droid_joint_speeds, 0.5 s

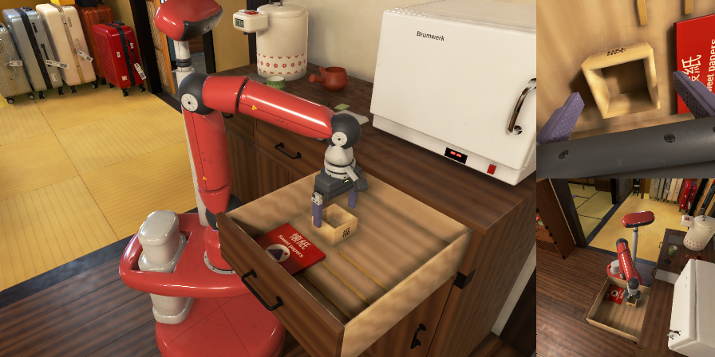R joints -13 -9 -26 112 -4 76 33, 374 -95 71, 0 0 -100, -71 -71 0, 110. Torso joints 176. Camera 326 -839 655, -13 82 -55, 99 14 -2

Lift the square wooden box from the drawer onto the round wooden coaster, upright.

[0.01, 0.03, -0.01, 0.16, 0.01, -0.18, -0.01, 0.00, 0.000]
